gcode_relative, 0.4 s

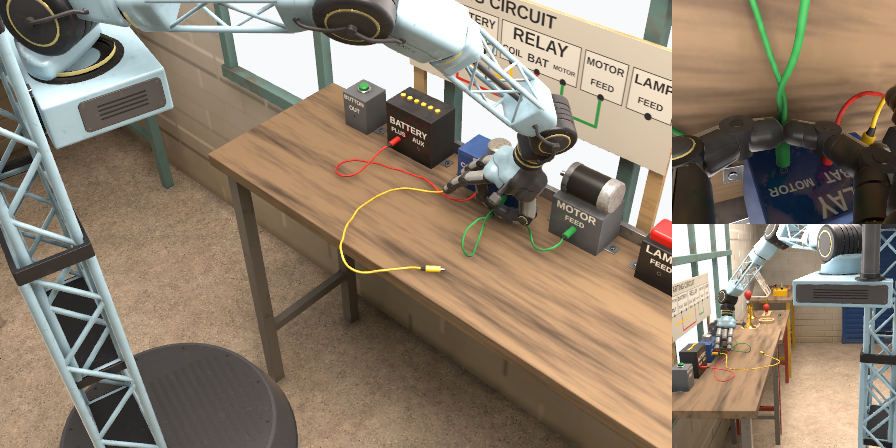R 715 -317 32, -8 38 -92, -32 87 38, 0, tips 0 -13 158, 30 95 176, 0 8 161, -30 96 176. Base. Camera -112 -1284 1114, 33 68 -66, 87 -49 -7

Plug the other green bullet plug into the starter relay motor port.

G91 G1 X1.9 Y2.1 Z2.7
M100 (thumb) 0.0 -2.0 1.8
M100 (index) 0.0 -1.3 1.1
M100 (middle) 0.0 3.3 3.3
M100 (ring) 0.0 -0.9 0.9
